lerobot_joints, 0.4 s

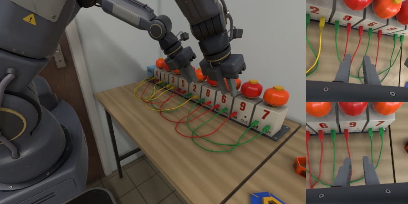R joints 0 34 -1 94 -50 33 31, 594 -265 167, 43 -13 -89, 0 -99 14, 21. L joints -16 56 21 79 -52 34 67, 592 -113 165, 41 -34 -85, 0 -93 38, 21. Torso joints 495. Base. Camera 143 -515 379, 49 74 -46, 82 -57 -5
{"right_j1.pos": -0.2, "right_j2.pos": 33.9, "right_j3.pos": -1.0, "right_j4.pos": 94.1, "right_j5.pos": -49.5, "right_j6.pos": 33.2, "right_j7.pos": 31.1, "right_grip.pos": 19, "left_j1.pos": -16.5, "left_j2.pos": 56.5, "left_j3.pos": 21.5, "left_j4.pos": 78.6, "left_j5.pos": -52.2, "left_j6.pos": 33.5, "left_j7.pos": 66.6, "left_grip.pos": 19, "t1.pos": 494.8, "forward.pos": 0.0, "left.pos": 0.0, "turn_left.pos": 0.0}

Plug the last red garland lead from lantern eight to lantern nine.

{"done": true}
